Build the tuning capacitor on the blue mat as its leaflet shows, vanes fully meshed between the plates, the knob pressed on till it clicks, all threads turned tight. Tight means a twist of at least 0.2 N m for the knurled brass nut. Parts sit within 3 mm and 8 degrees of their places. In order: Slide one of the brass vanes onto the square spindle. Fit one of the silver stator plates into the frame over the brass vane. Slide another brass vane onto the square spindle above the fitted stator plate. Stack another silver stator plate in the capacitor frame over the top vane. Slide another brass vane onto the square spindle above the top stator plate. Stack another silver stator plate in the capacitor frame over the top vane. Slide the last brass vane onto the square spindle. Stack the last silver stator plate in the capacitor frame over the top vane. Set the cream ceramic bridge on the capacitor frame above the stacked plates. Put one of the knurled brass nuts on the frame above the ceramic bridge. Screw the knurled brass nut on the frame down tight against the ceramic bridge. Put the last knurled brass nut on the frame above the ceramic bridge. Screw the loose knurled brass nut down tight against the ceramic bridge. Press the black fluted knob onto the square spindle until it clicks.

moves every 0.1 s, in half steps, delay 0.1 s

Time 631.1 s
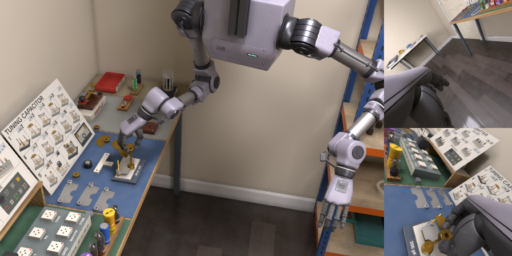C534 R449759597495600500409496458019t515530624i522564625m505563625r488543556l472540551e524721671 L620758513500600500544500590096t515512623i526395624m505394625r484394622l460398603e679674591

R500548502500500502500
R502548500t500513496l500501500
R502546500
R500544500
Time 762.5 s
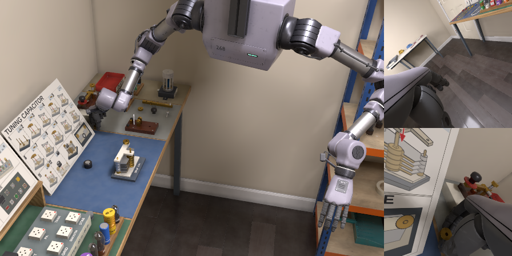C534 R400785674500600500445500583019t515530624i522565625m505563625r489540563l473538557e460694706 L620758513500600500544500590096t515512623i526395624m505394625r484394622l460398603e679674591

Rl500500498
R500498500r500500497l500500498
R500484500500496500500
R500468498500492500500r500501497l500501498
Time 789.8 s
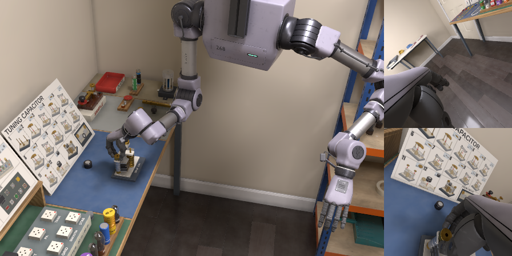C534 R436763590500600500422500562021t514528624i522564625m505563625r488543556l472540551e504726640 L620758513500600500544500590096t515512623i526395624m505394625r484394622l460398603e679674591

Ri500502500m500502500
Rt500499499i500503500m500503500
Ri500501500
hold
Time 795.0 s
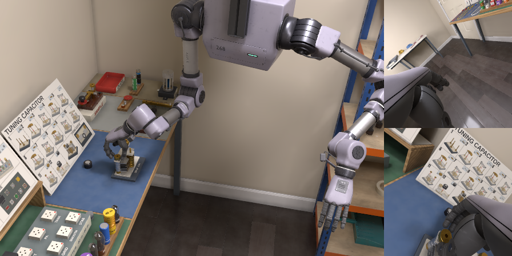C534 R436763590500600500402500518028t516524624i522568625m505568625r488543556l472540551e508727652 L620758513500600500544500590096t515512623i526395624m505394625r484394622l460398603e679674591

R500498500498382500500i500501500m500501500r500498505l500499504
R500500502498382500500r500497506l501498505
R500500502498384500500r500498506l500498505
R500498500498382498500r500499505l500499505
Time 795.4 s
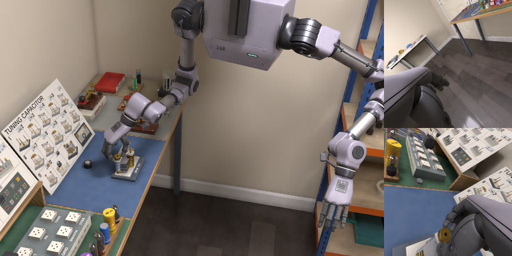C534 R436763591500600501420500440029t515524624i522568625m505569625r489541560l473538554e499724674 L620758513500600500544500590096t515512623i526395624m505394625r484394622l460398603e679674591

R502498500498380498500r500500504
R500498500498382498500
R500500500498382498500
R498498500498382498500
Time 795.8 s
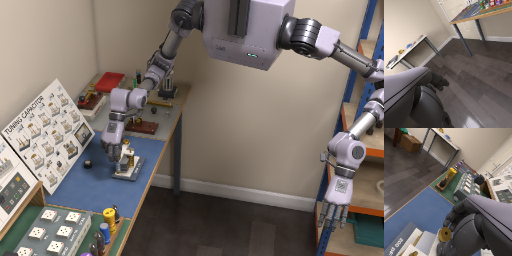C534 R437763591499600501491501400030t515524624i522569625m505569625r489540565l473537559e470712689 L620758513500600500544500590096t515512623i526395624m505394625r484394622l460398603e679674591

R500498500501384496500
R500498500501386496500t500501500
R500496498499398496500t500504500i500497500m500496500
R500496500499422496500t500505500
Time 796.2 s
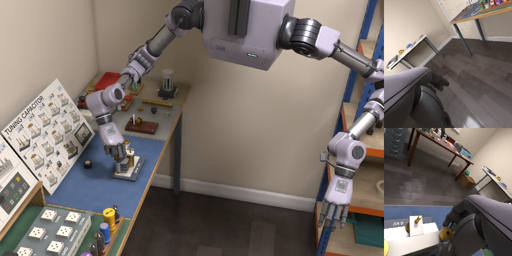C534 R436764591499600501567502426030t515524624i522569625m505569625r489540566l473537559e453707679 L620758513500600500544500590096t515512623i526395624m505394625r484394622l460398603e679674591

R502498502500456498500i500497500m500496500
R502500500500488498500t499500500i500501500m500500501
R500500502502524500500t500503499i500499500m500499499r500500499
R500500502502552500500t500508497i500498499m500496498r500500497l500500498
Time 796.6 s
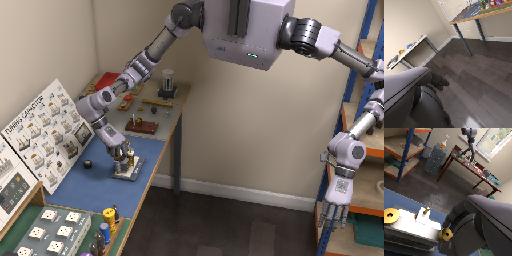C534 R437763591500600500588500453022t515529624i522566625m505566625r489540566l473537559e453710669 L620758513500600500544500590096t515512623i526395624m505394625r484394622l460398603e679674591

R500500502500580500500t501508498i500496499
R500500500500602500500t501508498i500496499m500494498r500500497l500500497
R500500500500614500500t501508498i500495499r500500497
R500500498498616502500t501509498i500494499m500493498l500500498
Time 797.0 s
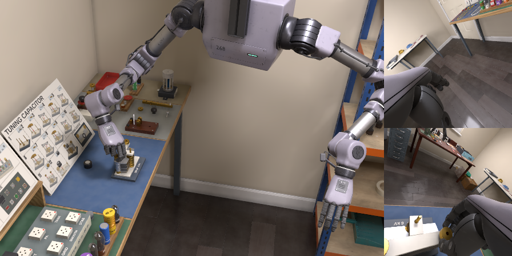C534 R436763591500600501553501415020t515532623i522566625m505566625r489540563l473537557e454706683 L620758513500600500544500590096t515512623i526395624m505394625r484394622l460398603e679674591

R500500498498618502500t501510498i499493499m500493498r500500497l500500498
R500500498498616502500t500510497r500501497l500500498
R498500498500618502500t500511497l500500498
R496500499502618502500r500501498l500501498
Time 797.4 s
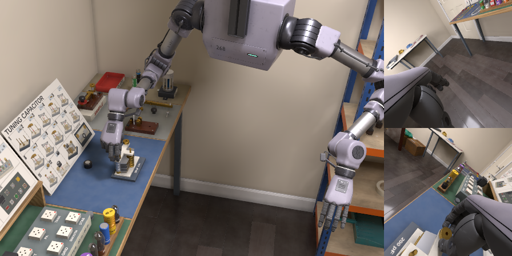C534 R437763591501600500475501403019t516531624i522565625m505564625r489540559l473537555e475714688 L620758513500600500544500590096t515512623i526395624m505394625r484394622l460398603e679674591

R496500499502616502500
R496500499502620502500i500495498m500495498r500501498l500501498
R496500499502618502500
R496500501504618501500
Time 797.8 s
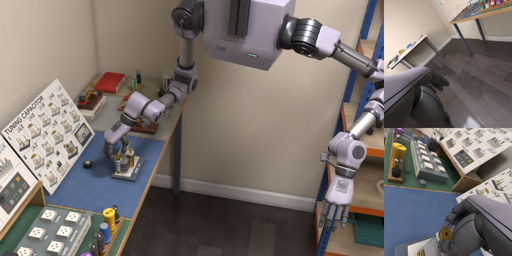C534 R437763590501600499411501453019t516530624i522565625m505563625r488541557l473538553e502725670 L621758513500600500544500590096t515512623i526395624m505394625r484394622l460398603e679674591

R496500501504616501500t500513496i500496499m500497499r500501499l500501499
R496500501504614501500t500511497i500497499
R496498501504600501500t500505499i500499500m500499500
R495498503502578500500t501500500i500501500m500500499r500499501l500499501
